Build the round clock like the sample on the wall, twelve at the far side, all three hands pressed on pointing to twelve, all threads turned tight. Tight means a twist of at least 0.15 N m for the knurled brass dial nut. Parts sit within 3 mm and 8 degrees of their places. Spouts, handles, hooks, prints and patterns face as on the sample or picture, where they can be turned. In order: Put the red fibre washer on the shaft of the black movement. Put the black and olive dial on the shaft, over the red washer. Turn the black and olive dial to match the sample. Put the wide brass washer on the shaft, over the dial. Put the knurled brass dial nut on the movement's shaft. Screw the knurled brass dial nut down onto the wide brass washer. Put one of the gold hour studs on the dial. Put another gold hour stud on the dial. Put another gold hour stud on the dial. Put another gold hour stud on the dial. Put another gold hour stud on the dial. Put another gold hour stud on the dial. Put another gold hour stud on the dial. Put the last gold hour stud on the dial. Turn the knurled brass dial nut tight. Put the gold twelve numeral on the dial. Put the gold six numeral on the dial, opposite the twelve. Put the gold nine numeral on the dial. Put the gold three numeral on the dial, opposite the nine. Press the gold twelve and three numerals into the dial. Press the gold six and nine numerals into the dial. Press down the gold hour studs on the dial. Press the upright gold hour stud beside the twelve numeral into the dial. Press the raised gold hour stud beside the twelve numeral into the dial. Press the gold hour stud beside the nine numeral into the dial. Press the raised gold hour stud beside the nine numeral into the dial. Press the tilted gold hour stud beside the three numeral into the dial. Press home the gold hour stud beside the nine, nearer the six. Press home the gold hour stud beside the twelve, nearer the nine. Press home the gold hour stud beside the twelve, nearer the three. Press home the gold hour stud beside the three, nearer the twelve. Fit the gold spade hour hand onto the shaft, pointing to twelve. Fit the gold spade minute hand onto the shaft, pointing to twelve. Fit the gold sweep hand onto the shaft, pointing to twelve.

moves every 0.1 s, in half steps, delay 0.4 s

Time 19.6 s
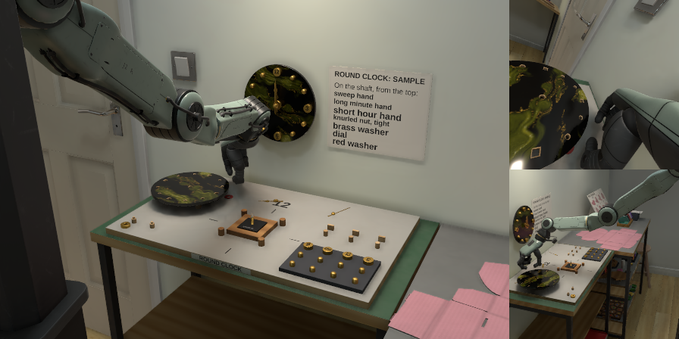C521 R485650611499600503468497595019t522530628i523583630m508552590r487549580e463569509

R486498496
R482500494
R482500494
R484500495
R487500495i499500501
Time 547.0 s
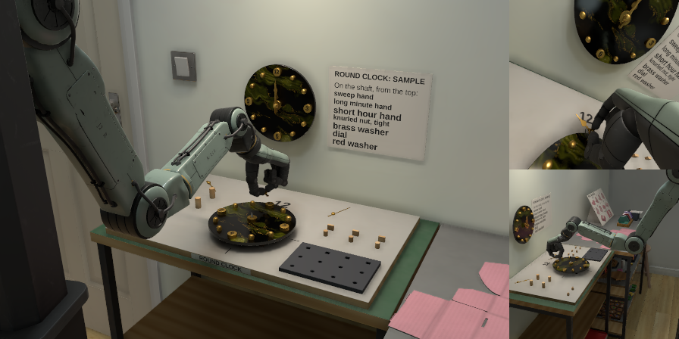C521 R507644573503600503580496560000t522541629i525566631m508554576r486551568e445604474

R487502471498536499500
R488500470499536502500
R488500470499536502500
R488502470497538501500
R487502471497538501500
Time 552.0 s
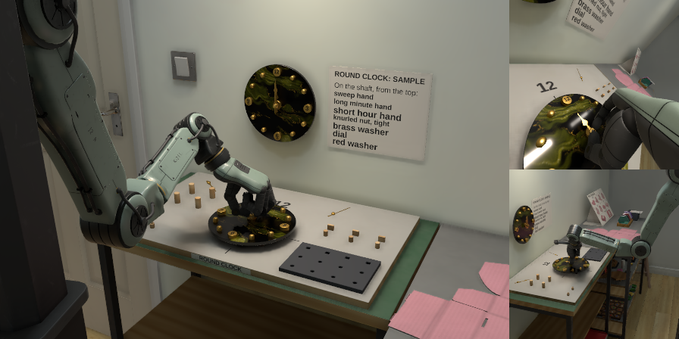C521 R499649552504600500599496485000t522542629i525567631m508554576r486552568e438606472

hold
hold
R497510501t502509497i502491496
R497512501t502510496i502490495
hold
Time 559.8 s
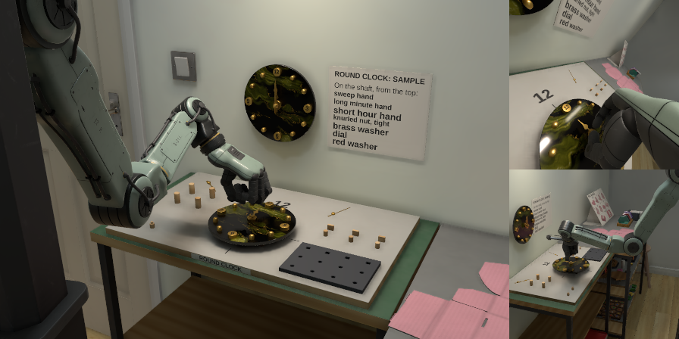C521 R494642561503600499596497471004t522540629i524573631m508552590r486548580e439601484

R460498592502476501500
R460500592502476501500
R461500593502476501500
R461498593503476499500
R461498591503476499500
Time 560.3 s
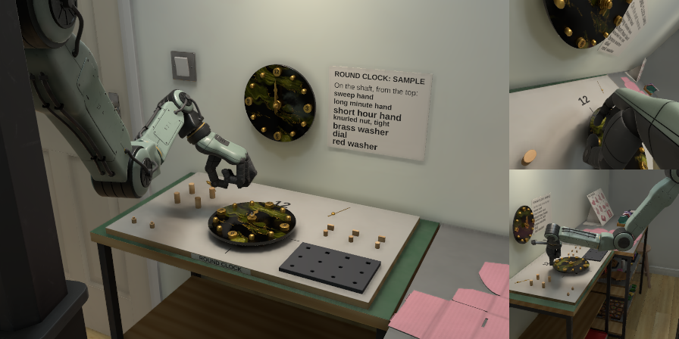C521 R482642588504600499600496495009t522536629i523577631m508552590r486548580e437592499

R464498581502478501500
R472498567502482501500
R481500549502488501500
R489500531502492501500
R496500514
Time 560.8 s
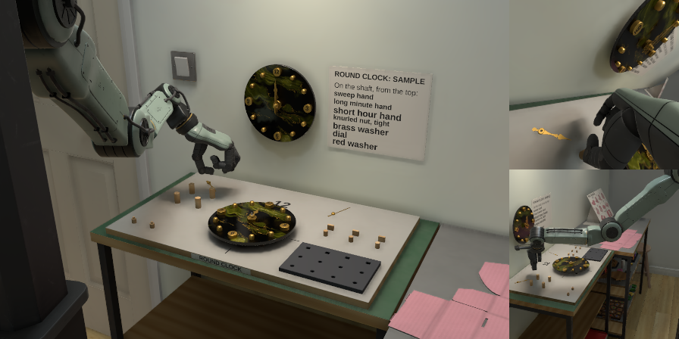C521 R473642610504600499599496515009t522536629i523577631m508552590r486548580e434576517

hold
R500500500
hold
hold
R500498500
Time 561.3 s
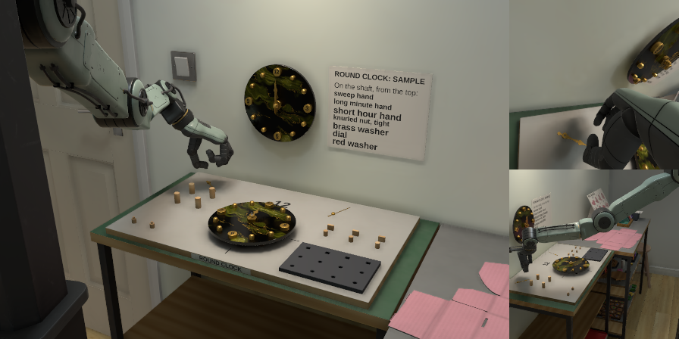C521 R470642618503600500598497521009t522536629i523577631m508552590r486548580e433567523

Re500520493
hold
Re500532493
Re500538493
R501500498500500500500e500544493
R500496500e499540495
Re499542497
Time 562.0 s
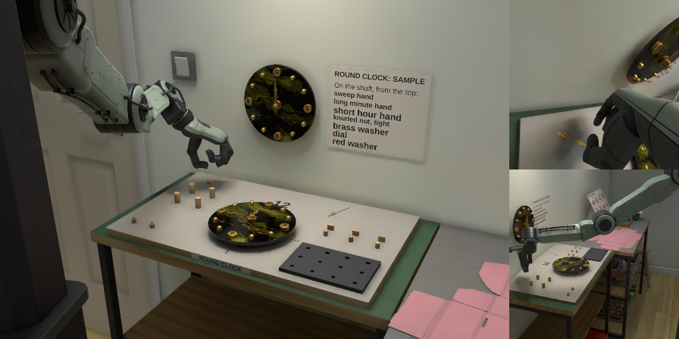C521 R470642618503600501598497521009t522536629i523577631m508552590r486548580e433572522

Re498542499
Re500540500
Re499538502
Re501538503
Re501536503
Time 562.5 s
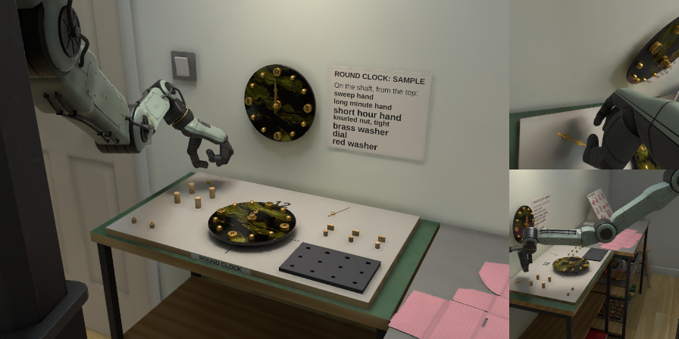C521 R470642618503600501598497521009t522536629i523577631m508552590r486548580e433584521

R500500500e500534504
Re500528504
Re500524504
Re501518503
R500502500e501514503
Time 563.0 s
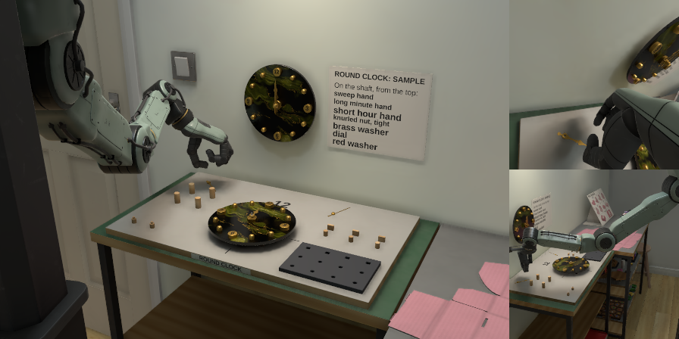C521 R470642618503600501598497521009t522536629i523577631m508552590r486548580e433594521

Re501508503
hold
hold
hold
hold
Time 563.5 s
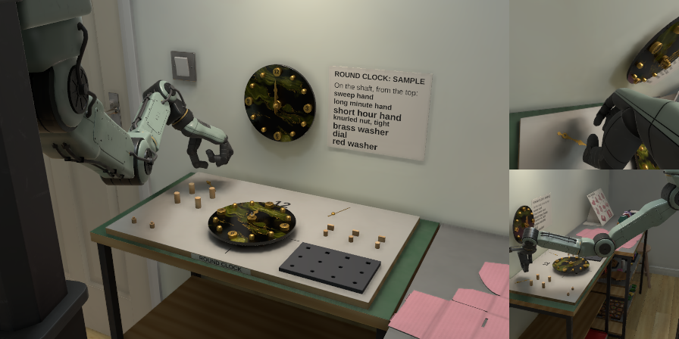C521 R470642618503600501598497521009t522536629i523577631m508552590r486548580e433599522

R495508513
R488518528
R483524537
R485526538
R489522526
R493518512
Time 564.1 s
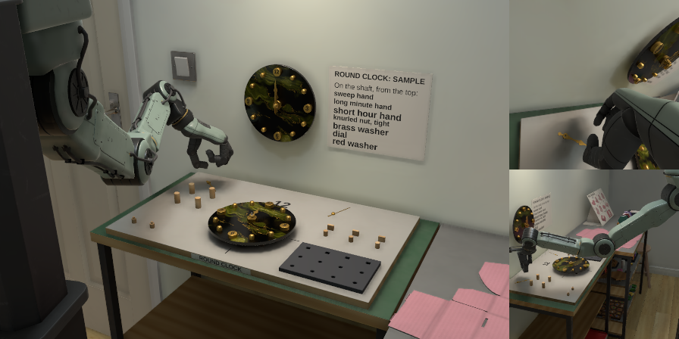C521 R469644621503600500598497521009t522536629i523577631m508552590r486548580e432596524

R498512503
R499506502
hold
hold
R500508500500498500500
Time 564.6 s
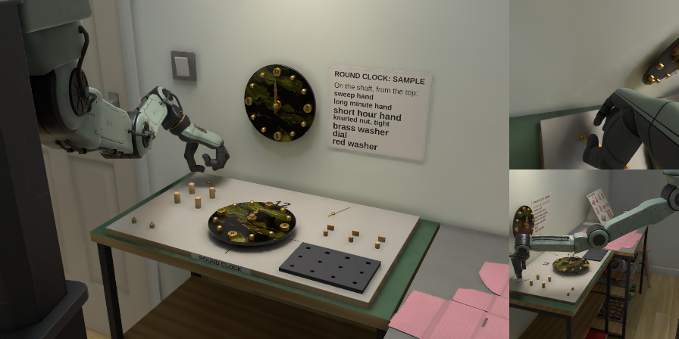C521 R466649626503600500598497521009t522536629i523577631m508552590r486548580e431586530

R501518498500496500500
R503528499
R502532501502498501500
R500530500
R500524500500498500500
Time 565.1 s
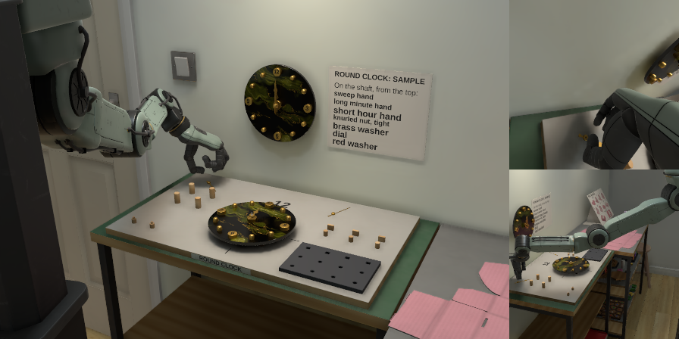C521 R466651627503600500597497522009t522536629i523577631m508552590r486548580e431587530

R500514500
R500508500
hold
R500506500
Ri500500499
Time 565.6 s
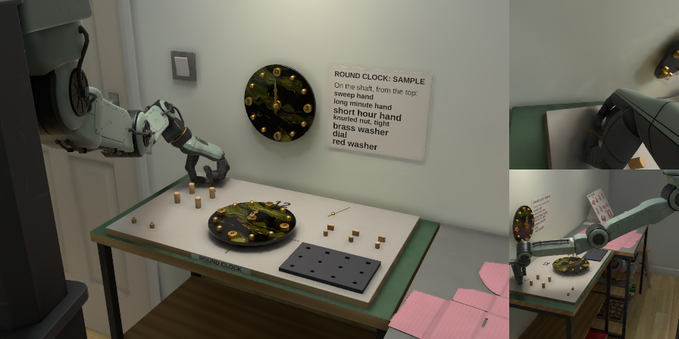C521 R466658627503600501597497524009t522536629i523576631m508552590r486548580e432585530

hold
Rt500502500i500498500
Rt501504500i501496500
hold
Ri501495500
Ri500496500
Ri500496501
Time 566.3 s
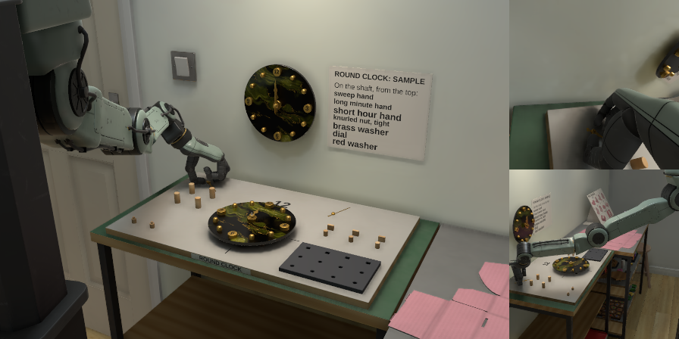C521 R466659627503600501597497524008t522537628i524576630m508552590r486548580e432585530

Rt500502501i500496501
Rt500503500i500496500
Rt500504500i501495500
Rt500505500i501495500
Rt500500499i500499500
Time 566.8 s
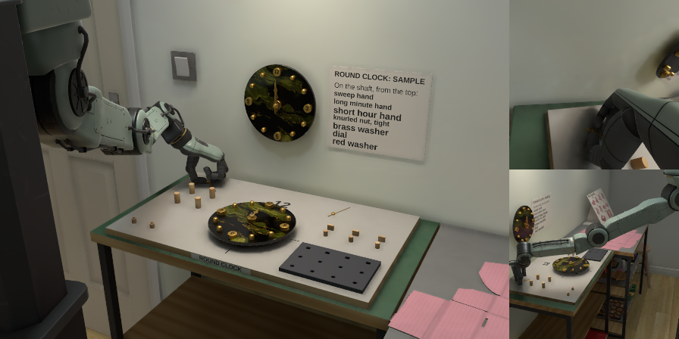C521 R466659627503600501597497524002t522540628i524569630m508552590r486548580e432585530

Rt500502498i500498498m500500499r500500499
Rt500503498i500497498m500499496r500500496
R499502497t501504499
R499496497i501496499m500500496r500500496
R498490499t501505498m500500496r500500497
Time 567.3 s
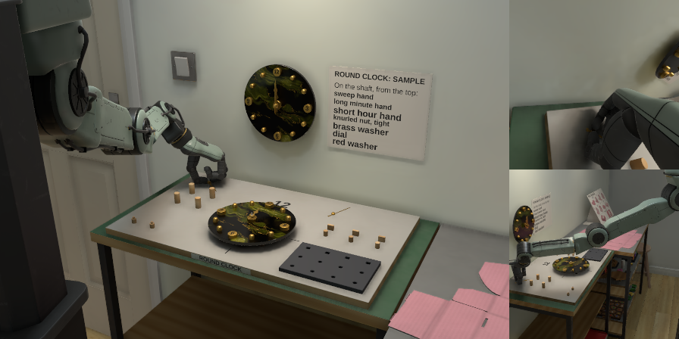C521 R466659627503600501597497524000t522541628i525567630m508552589r486548579e432585530

R500482500i501495498m500500496r500500497
R500476500m500500496r500501497
R500476500m500500496r500501497
R500486500
Rm500500497r500501497
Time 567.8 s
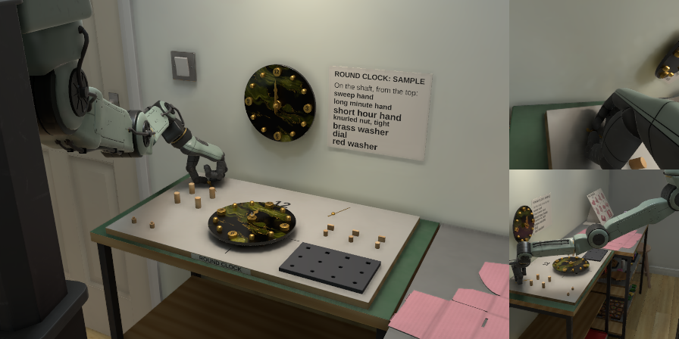C521 R466657627503600501597497524000t522542629i525567631m508552583r486548574e432587529

R500500500
Rm500501498r500501498
R500496500
R501486498500494500500m500502498r500502499
R502474497500486500500
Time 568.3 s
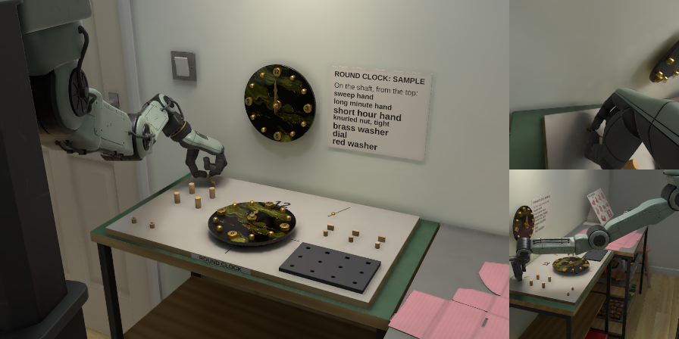C521 R466653627503600501597497524000t522542629i525566631m508552578r486550569e432588529

R505474487500480500500
R510478478500478500500
R513484473500476500500
R515486467500472500500
R517490459500468500500
